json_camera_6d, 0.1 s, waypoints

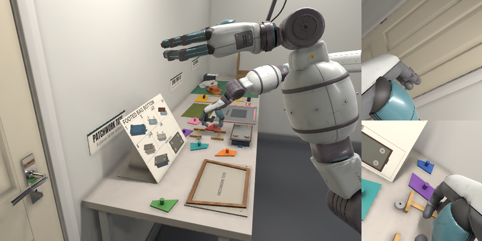R 175 37 1482, 2 93 36, -92 -12 37, 19, tips 24 31 133, 26 86 135, 9 54 92. L 19 -199 643, -73 -15 67, 65 -45 61, 119, tips 21 14 152, 30 -130 154, 6 -130 154. Base. Camera 636, -1 -93 -36
{"right": {"position": [0.175, 0.037, 1.482], "rotation": [-0.386, 0.343, -0.856, -0.922, -0.120, 0.367], "gripper": 0.019, "thumb": [0.024, 0.031, 0.133], "index": [0.026, 0.086, 0.135], "middle": [0.009, 0.054, 0.092]}, "left": {"position": [0.019, -0.199, 0.643], "rotation": [-0.208, -0.878, -0.431, 0.652, -0.453, 0.608], "gripper": 0.119, "thumb": [0.021, 0.014, 0.152], "index": [0.030, -0.130, 0.154], "middle": [0.006, -0.130, 0.154]}, "base": [0.000, 0.000, 0.000]}

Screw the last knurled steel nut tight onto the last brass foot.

{"right": {"position": [0.108, 0.069, 1.468], "rotation": [-0.282, 0.354, -0.892, -0.959, -0.091, 0.267], "gripper": 0.019, "thumb": [0.024, 0.030, 0.133], "index": [0.026, 0.086, 0.135], "middle": [0.009, 0.054, 0.092]}, "left": {"position": [0.019, -0.199, 0.643], "rotation": [-0.208, -0.878, -0.431, 0.654, -0.452, 0.607], "gripper": 0.119, "thumb": [0.021, 0.013, 0.152], "index": [0.030, -0.130, 0.154], "middle": [0.006, -0.130, 0.154]}, "base": [0.000, 0.001, 0.000]}
